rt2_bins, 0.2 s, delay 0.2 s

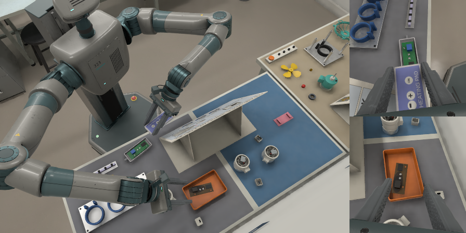R 742 -254 129, 42 48 -77, 75 -66 0, 60. L 468 -123 124, -14 -63 -76, -98 21 0, 51. Base. Camera 848 -401 1029, -32 37 -87, 80 60 -4

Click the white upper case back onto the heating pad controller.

0 128 128 128 128 128 128 136 121 99 118 127 127 126 173 128 128 128
